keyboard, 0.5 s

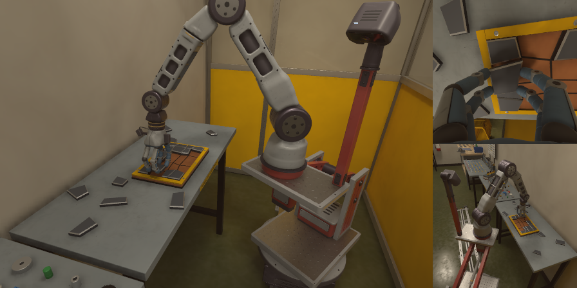R -213 497 836, -3 99 -10, 37 11 92, 49, tips 19 -32 146, 18 33 146, -18 29 146, -18 -29 145. Base. Camera 546, 1 43 90, 100 -2 0

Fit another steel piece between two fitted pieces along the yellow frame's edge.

> f6 x15
